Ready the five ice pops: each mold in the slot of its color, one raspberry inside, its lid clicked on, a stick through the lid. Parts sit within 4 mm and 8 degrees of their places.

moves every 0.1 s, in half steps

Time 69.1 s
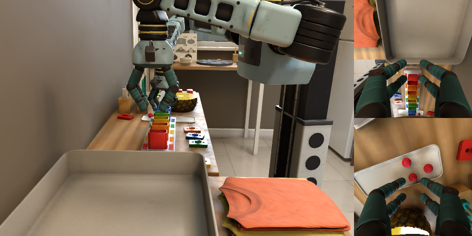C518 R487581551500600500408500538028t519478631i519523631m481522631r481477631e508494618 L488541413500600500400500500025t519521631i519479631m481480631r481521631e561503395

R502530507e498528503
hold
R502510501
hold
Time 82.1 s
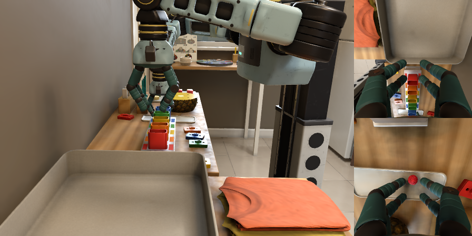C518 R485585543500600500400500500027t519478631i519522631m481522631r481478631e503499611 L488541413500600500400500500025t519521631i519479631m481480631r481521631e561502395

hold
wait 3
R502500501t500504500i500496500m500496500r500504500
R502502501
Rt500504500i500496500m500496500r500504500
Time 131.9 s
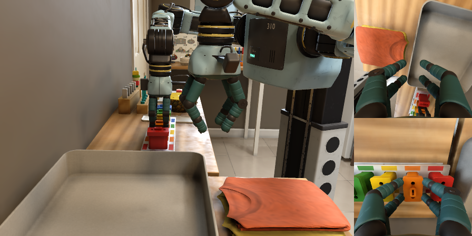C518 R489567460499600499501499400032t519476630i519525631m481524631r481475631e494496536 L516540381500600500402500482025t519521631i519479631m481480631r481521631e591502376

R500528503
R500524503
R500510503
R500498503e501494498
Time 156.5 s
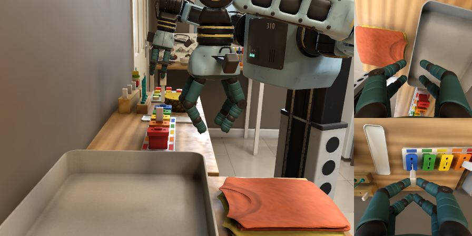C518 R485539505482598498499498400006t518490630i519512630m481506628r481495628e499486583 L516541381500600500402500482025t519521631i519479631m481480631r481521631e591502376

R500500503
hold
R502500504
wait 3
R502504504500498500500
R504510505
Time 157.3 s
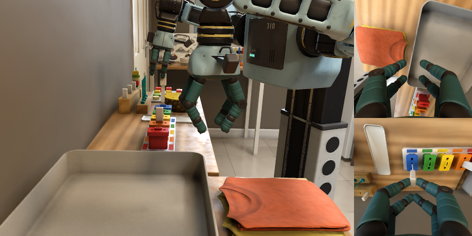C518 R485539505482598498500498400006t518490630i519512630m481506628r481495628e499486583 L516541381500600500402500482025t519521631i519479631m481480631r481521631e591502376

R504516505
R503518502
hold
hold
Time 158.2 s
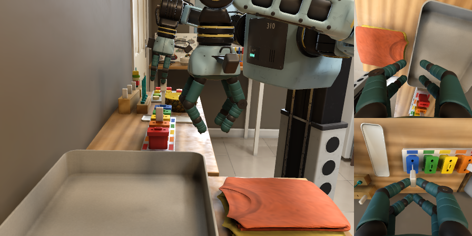C518 R485544506482598498500498400006t518490630i519512630m481506628r481495628e498489584 L516540381500600500402500482025t519521631i519479631m481480631r481521631e591502376

R503560502
R503552502e495514496
R503542502
hold
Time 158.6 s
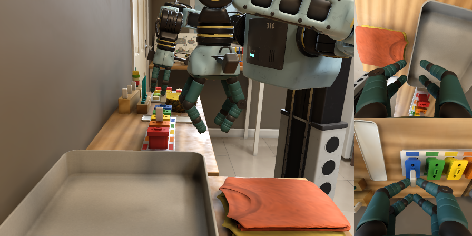C518 R485554506482598498500498400006t518490630i519512630m481506628r481495628e497491583 L516540381500600500402500482025t519521631i519479631m481480631r481521631e591502376

R502512501
Ri500478488
hold
hold
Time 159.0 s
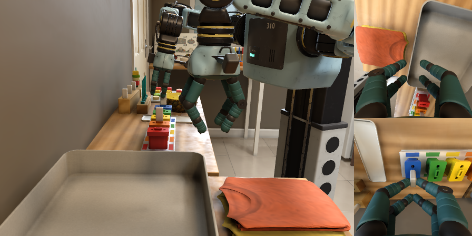C518 R485555506482598498500498400006t518490630i519512630m481506628r481495628e497492583 L516541381500600500402500482025t519521631i519479631m481480631r481521631e591502376

Rt500507497i500488495m500492496r500508496
R502494501t500501500i500501500m500501500r500501500
R502474501t500498500i500502500m500502500r500498500
R501454506t500496500i500504500m500504500r500496500
R494446521
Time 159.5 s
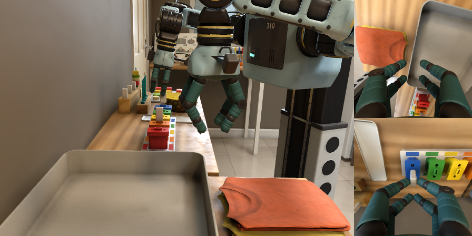C518 R485552506482598498500498400011t518487630i519515630m481508629r481493629e498491583 L516541381500600500402500482025t519521631i519479631m481480631r481521631e591502376

R486450545
R473462580500502500500t500498500m500505501r500494501
R460472613500504500500t500498501m500506502r500493502
R452482634i500501501
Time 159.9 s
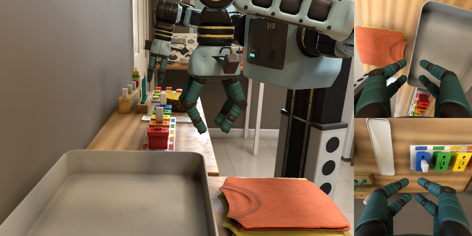C518 R481545516482598497500497400016t518484630i519517630m481513629r481487629e503491593 L516541381500600500402500482025t519521631i519479631m481480631r481521631e591502376

R449490642503504500500m500504502r500496502
R448496646503504500500t501499500r500497501
R448500646503506500500
R448504646m500501500
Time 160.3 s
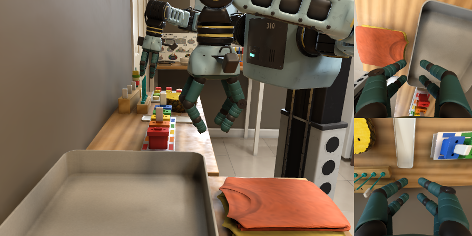C518 R473544539483598498498497400019t519483631i519518631m481517631r481483631e516498609 L516540381500600500402500482025t519521631i519479631m481480631r481521631e591502376

R448508646504504501500
R448510646504504501500
R448512646
R448516646
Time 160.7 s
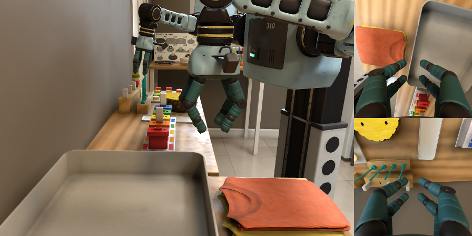C518 R464545562483598499495498400019t519482631i519518631m481517631r481483631e527503616 L516540381500600500402500482025t519521631i519479631m481480631r481521631e591502376

R448520646503504500500
R448524646
R448528643504506501500
R450534637
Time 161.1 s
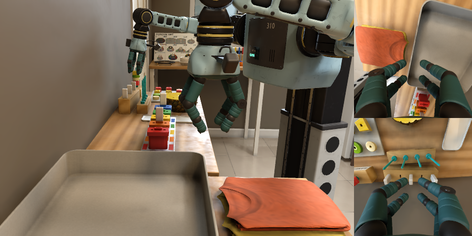C518 R455549586483599499494498400019t519482631i519518631m481517631r481483631e533505619 L516540381500600500402500482025t519521631i519479631m481480631r481521631e591502376

R454542628503504502500
R464546601503504502500
R476546572
R488534539
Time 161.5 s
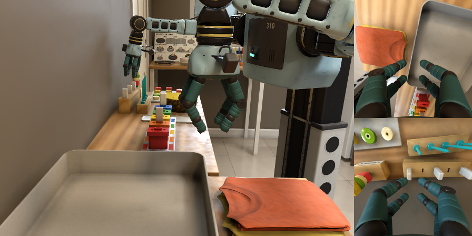C518 R448556604483599500492499400019t519482631i519518631m481517631r481483631e533505619 L516540382500600500402500482025t519521631i519479631m481480631r481521631e591502376

hold
R501506506
R502500501
hold
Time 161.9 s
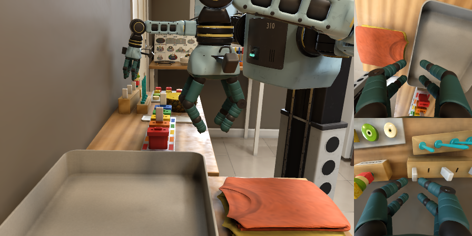C518 R447558606482598501491500400019t519482631i519518631m481517631r481483631e533505619 L516540382500600500402500482025t519521631i519479631m481480631r481521631e591502376

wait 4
R502498497
hold
hold
hold
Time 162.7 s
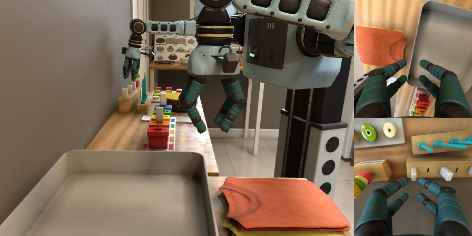C518 R447558605482598501491500400019t519482631i519518631m481517631r481483631e532505619 L516540382500600500402500482025t519521631i519479631m481480631r481521631e591502376

hold
R500512497
R498524493
R498530493
R499526494
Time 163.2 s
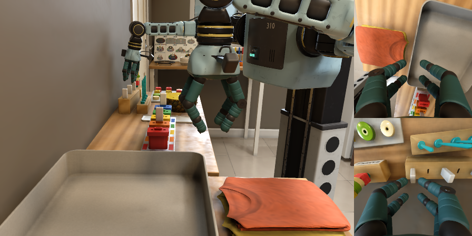C518 R447561605483598501491500400019t519482631i519518631m481517631r481483631e532505619 L516540382500600500402500482025t519521631i519479631m481480631r481521631e591502376

R501516498500498500500
hold
hold
hold
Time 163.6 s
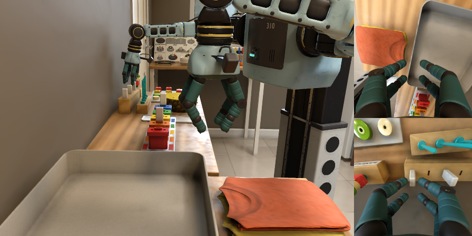C518 R446564605483598501492500400019t519482631i519518631m481517631r481483631e531505619 L516540382500600500402500482025t519521631i519479631m481480631r481521631e591502376

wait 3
Rt500504500i500495500m500495500r500505500
R502500501
Rt500504500i500494500r500505500
R502496501t500504500i500495500m500496500r500504500
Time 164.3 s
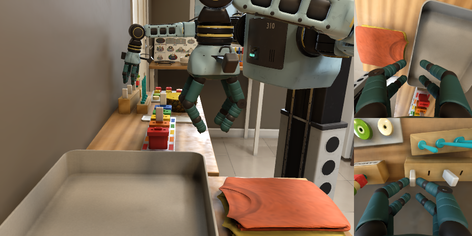C518 R446564605483598501492500400011t519486631i519513631m481513631r481487631e531505619 L516540382500600500402500482025t519521631i519479631m481480631r481521631e591502376

R503468500t500503499i500494498m500495498r500505498
R503434500t500508496i500486493m500487494r500513494
R503402500t500513493i500478488m500480489r500520489
R505384496t500514493i500478488m500482490r500518490
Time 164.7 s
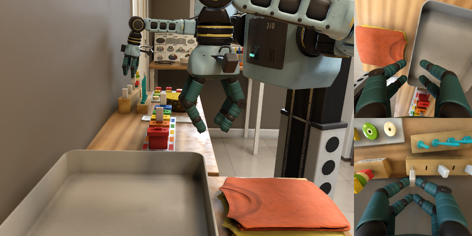C518 R446556605483598501492500400006t519488630i519511630m481506628r481494628e532505619 L516540382500600500402500482025t519521631i519479631m481480631r481521631e591502376

R510384480t500514494i500478488
R517396458
R528412423500498500500
R537424390
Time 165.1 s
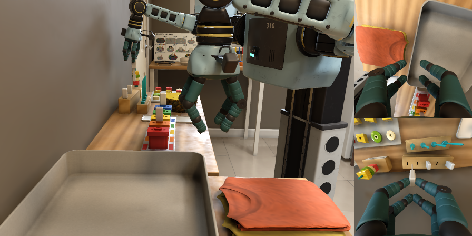C518 R449537597482598501492500400006t519488630i519510630m481505628r481495628e530503618 L516540382500600500402500482025t519521631i519479631m481480631r481521631e591502376

R547438368498496499500
R551448356498496499500
R551460351498496499500
R553466350498496499500
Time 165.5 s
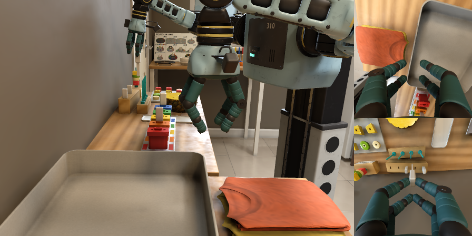C518 R456529577482598501494500400006t519488630i519510630m481505628r481495628e526501616 L516540381500600500402500482025t519521631i519479631m481480631r481521631e591502376

R554474348e451472466
R555478346e442466457
R555482346498496499500
R555486346
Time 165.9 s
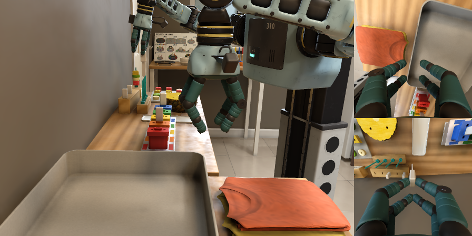C518 R465525549482598501496500400006t519488630i519510630m481505628r481495628e517497610 L516540381500600500402500482025t519521631i519479631m481480631r481521631e591502376

R555492346496496499500
R556498345
R556504345496496499500
R556508345e434466395
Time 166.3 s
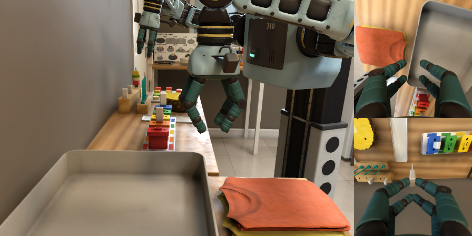C518 R473524524482598500497499400006t519488630i519510630m481505628r481495628e506491597 L516540381500600500402500482025t519521631i519479631m481480631r481521631e591502376

R555516346
R554524348498496499500
R551540358497496498500
R546556375496496499500
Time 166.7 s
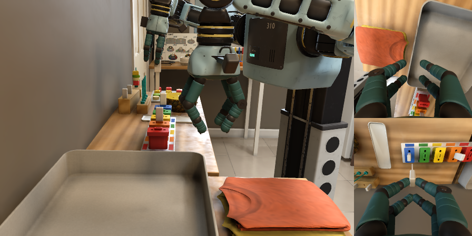C518 R481527502482598500499499400006t519488630i519510630m481505628r481495628e496487578 L516541381500600500402500482025t519521631i519479631m481480631r481521631e591502376

R534566411
R522566447e485518454
R512548477497498500500e493512480
hold
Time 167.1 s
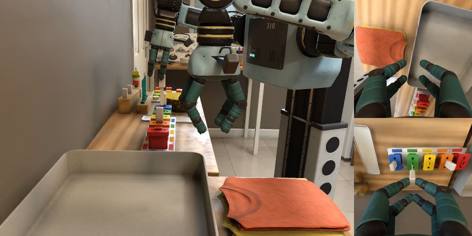C518 R485537491482598498500498400006t519488630i519510630m481505628r481495628e493489568 L516541381500600500402500482025t519521631i519479631m481480631r481521631e591502376

R503510500
hold
hold
hold
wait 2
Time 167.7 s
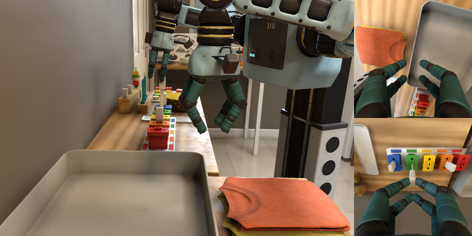C518 R485539490482598498500498400006t519488630i519510630m481505628r481495628e493490568 L516541381500600500402500482025t519521631i519479631m481480631r481521631e591502376

hold
hold
hold
R501500506
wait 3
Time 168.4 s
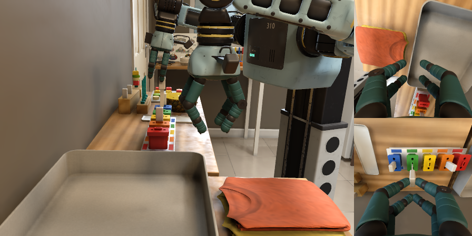C518 R485539490482598498500498400006t519488630i519510630m481505628r481495628e493490568 L516541381500600500402500482025t519521631i519479631m481480631r481521631e591502376

hold
R502504501
R502508501502502501500
R502514501
R502516501
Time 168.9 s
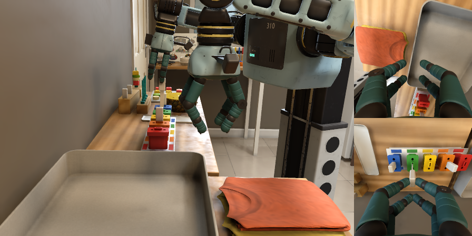C518 R485540490482598498500498400006t519488630i519510630m481505628r481495628e493490568 L516541381500600500402500482025t519521631i519479631m481480631r481521631e591502376

R502512501
hold
hold
hold
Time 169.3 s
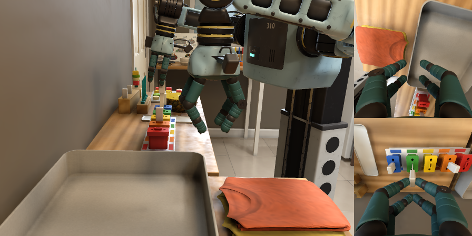C518 R485542490482598499499498400006t519488630i519510630m481505628r481495628e493491568 L516541381500600500402500482025t519521631i519479631m481480631r481521631e591502376

R502522504
R500542503
R500560503
R500562503
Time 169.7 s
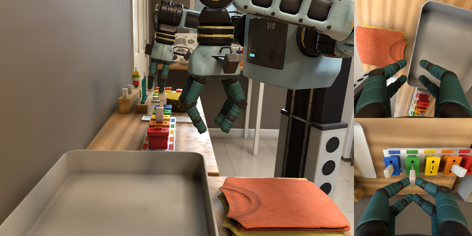C518 R485547490482598499499499400006t519488630i519510630m481505628r481495628e492493568 L516541381500600500402500482025t519521631i519479631m481480631r481521631e591502376

R503552502
R503542502
hold
R502512504
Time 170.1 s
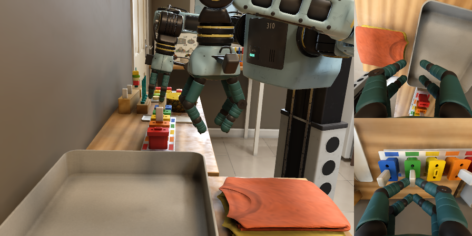C518 R485555490482598499499498400006t519488630i519510630m481505628r481495628e492497568 L516541381500600500402500482025t519521631i519479631m481480631r481521631e591502376

hold
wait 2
R502498501t500510496i500483492m500488494r500512494
R502494501t500504499i500494498m500496498r500504498
R500474503t500499500i500501500m500501500r500499500
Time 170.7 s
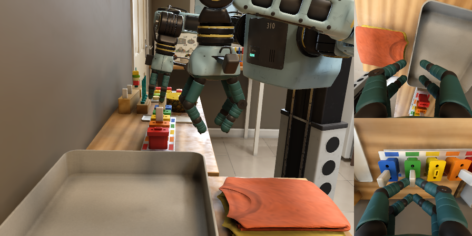C518 R485555490482598498500498400006t519488630i519511630m481505628r481494628e492497568 L516541381500600500402500482025t519521631i519479631m481480631r481521631e591502376

R500452507t500497500i500503500m500503500r500497500e505474504
R491442528t500497500i500503500m500503500r500497500
R482448554500502500500
R465462594i500503500m500504501r500496501
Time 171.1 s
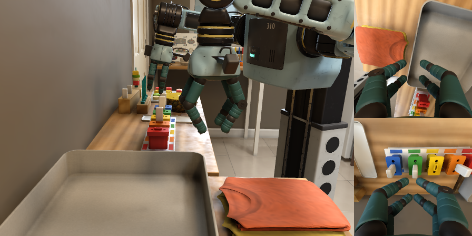C518 R484547494482598498499498400013t519485630i519514631m481509628r481491629e493493571 L516541381500600500402500482025t519521631i519479631m481480631r481521631e591502376

R452474624500504500500m500506502r500494502
R442484644501504498500t500499501i500502500m500506502r500494502
R441492653503504500500t500498501i500502500m500505502r500495502
R439500654503504500500m500504501r500496501e567518608
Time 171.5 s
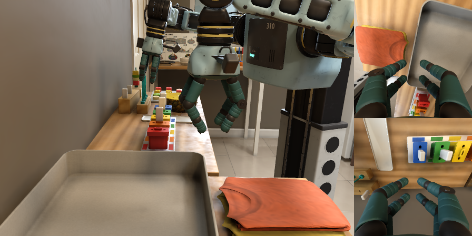C518 R475544515482598498498498400017t519483631i519517631m481515630r481485630e500495590 L516540381500600500402500482025t519521631i519479631m481480631r481521631e591502376

R441504656503504500500
R439508654503504500500
R439510654503504500500
R439514654
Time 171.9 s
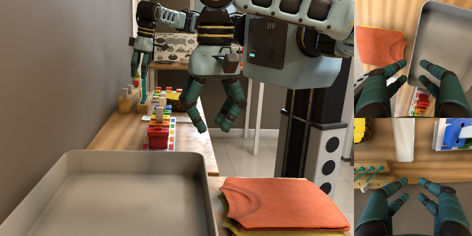C518 R466544536482598499496498400019t519483631i519518631m481517631r481483631e512499606 L516540381500600500402500482025t519521631i519479631m481480631r481521631e591502376

R439518654503504500500
R439524654
R441528653503506502500
R441536648
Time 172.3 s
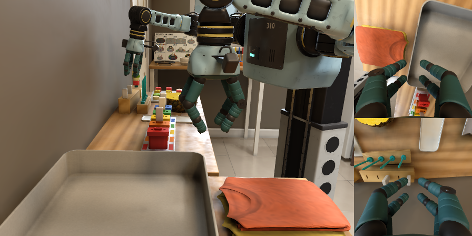C518 R454548564483599500494498400019t519483631i519518631m481517631r481483631e522502613 L516540381500600500402500482025t519521631i519479631m481480631r481521631e591502376

R446544639504506501500
R459550612
R472550581
R485536546
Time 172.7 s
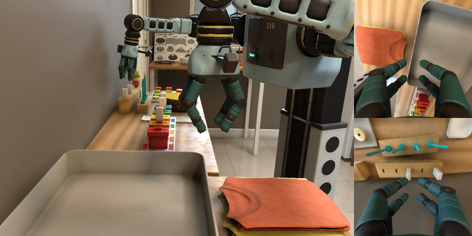C518 R446555583483599501492499400019t519483631i519518631m481517631r481483631e525504615 L516540382500600500402500482025t519521631i519479631m481480631r481521631e591502376

R494520521
hold
hold
hold
